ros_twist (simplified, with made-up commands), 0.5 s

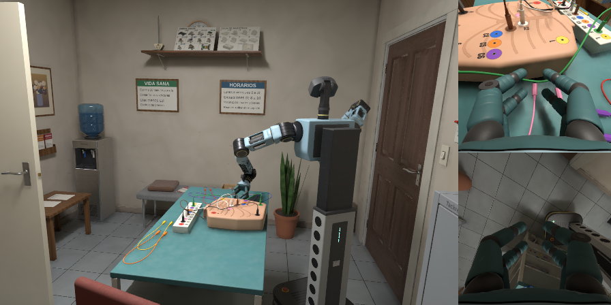R 372 -321 191, -2 -10 -99, -100 0 2, 24, tips 18 -20 131, 19 20 131, -19 20 131, -19 -20 131. L 265 428 63, -58 62 -53, 73 68 0, 23, tips 19 20 131, 19 -20 131, -19 -20 131, -19 20 131. Base. Camera -1341 1139 693, 91 -36 -19, -37 -93 2

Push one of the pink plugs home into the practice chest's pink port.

right_twist: {linear: {x: 0.000, y: 0.000, z: 0.000}, angular: {x: 0.00, y: 0.00, z: 0.00}}
right_gripper: {position: 0.023}
right_thumb: {thumb_x: 0.000, thumb_y: 0.000, thumb_z: 0.000}
right_index: {index_x: 0.000, index_y: 0.000, index_z: 0.000}
right_middle: {middle_x: 0.000, middle_y: 0.000, middle_z: 0.000}
right_ring: {ring_x: 0.000, ring_y: 0.000, ring_z: 0.000}
left_twist: {linear: {x: -0.006, y: 0.009, z: -0.031}, angular: {x: 0.08, y: 0.07, z: -0.01}}
left_gripper: {position: 0.023}
left_thumb: {thumb_x: 0.000, thumb_y: 0.000, thumb_z: 0.000}
left_index: {index_x: 0.000, index_y: 0.000, index_z: 0.000}
left_middle: {middle_x: 0.000, middle_y: 0.000, middle_z: 0.000}
left_ring: {ring_x: 0.000, ring_y: 0.000, ring_z: 0.000}
cmd_vel: {linear: {x: 0.000, y: 0.000}, angular: {z: 0.000}}
